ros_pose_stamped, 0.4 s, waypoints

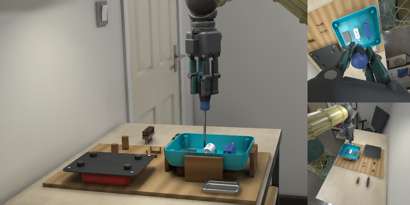R 600 71 1103, 0 0 -100, -78 63 0, 31. Base. Camera 394 1362 1339, 25 -95 -20, -97 -25 -4
pose: {position: {x: 0.5997, y: 0.0713, z: 1.1029}, orientation: {x: -0.433, y: 0.901, z: 0.002, w: 0.000}}
gripper: {position: 0.0307}
base: {forward: 0.0000, left: 0.0000, turn_left: 0.000}

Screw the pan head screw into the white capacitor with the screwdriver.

pose: {position: {x: 0.6005, y: 0.0721, z: 1.1042}, orientation: {x: -0.778, y: 0.628, z: 0.002, w: 0.001}}
gripper: {position: 0.0003}
base: {forward: -0.0001, left: 0.0001, turn_left: 0.000}
